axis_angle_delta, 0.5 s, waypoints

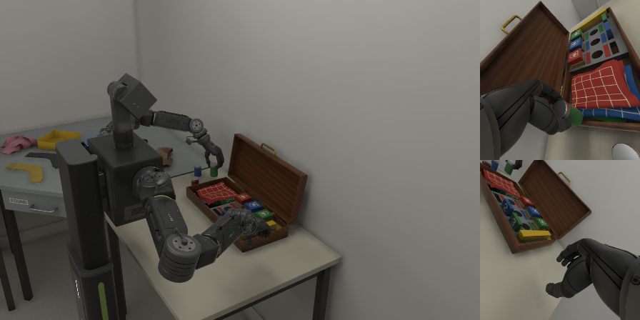R 372 -315 147, 19 9 -98, 89 41 21, 43, tips 12 12 104, 18 67 105, 3 68 105, -11 68 102, -24 69 92. L 560 292 128, 1 0 -100, -54 84 0, 29, tips 12 -20 104, 18 -62 105, 3 -63 105, -10 -57 102, -23 -59 92. Base. Camera -394 -1358 1048, 50 75 -42, 84 -55 2

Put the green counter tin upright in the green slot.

right position: 0.0 0.0 0.0; rotation: 0.80 -0.60 -0.10 0.1; gripper: 4.4; thumb: 0.0 0.0 0.0; index: 0.0 0.0 0.0; middle: 0.0 0.0 0.0; ring: 0.0 0.0 0.0
left position: -4.8 -20.8 0.2; rotation: -0.01 0.01 -1.00 22.5; gripper: 1.4; thumb: 0.2 -1.6 -0.4; index: -0.1 1.1 -0.2; middle: 0.0 0.5 -0.1; ring: 0.0 0.0 0.0; little: 0.0 0.0 0.0
base: 0.0 0.0 0.0
